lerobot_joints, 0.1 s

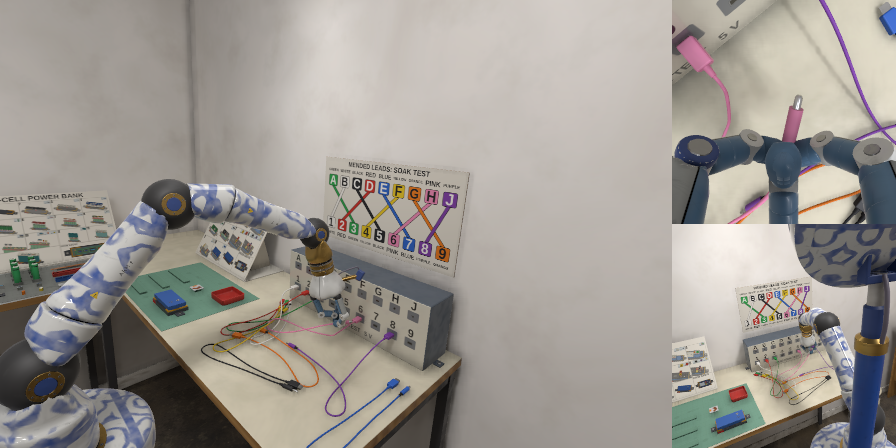R joints -4 35 -19 78 3 55 145, 635 -121 91, 19 -18 -96, -91 -40 -10, 9, tips 0 -7 134, 6 7 134, 19 -11 104. Torso joints 425. Base. Camera 30 -677 561, 70 67 -24, 70 -71 6
{"j1.pos": -4.1, "j2.pos": 35.5, "j3.pos": -19.1, "j4.pos": 78.1, "j5.pos": 3.2, "j6.pos": 55.0, "j7.pos": 144.8, "grip.pos": 6, "thumb_x.pos": 0.0, "thumb_y.pos": -6.6, "thumb_z.pos": 134.1, "index_x.pos": 6.0, "index_y.pos": 7.5, "index_z.pos": 134.1, "middle_x.pos": 18.6, "middle_y.pos": -11.0, "middle_z.pos": 103.9, "t1.pos": 424.8, "forward.pos": 0.0, "left.pos": 0.0, "turn_left.pos": 0.0}

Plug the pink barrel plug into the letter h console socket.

{"j1.pos": 2.7, "j2.pos": 30.5, "j3.pos": -14.5, "j4.pos": 83.5, "j5.pos": 4.2, "j6.pos": 47.2, "j7.pos": 126.2, "grip.pos": 0, "thumb_x.pos": 0.0, "thumb_y.pos": -0.9, "thumb_z.pos": 130.3, "index_x.pos": 0.5, "index_y.pos": 0.3, "index_z.pos": 128.8, "middle_x.pos": 18.5, "middle_y.pos": -11.0, "middle_z.pos": 103.9, "t1.pos": 424.8, "forward.pos": -0.1, "left.pos": 0.1, "turn_left.pos": 0.0}
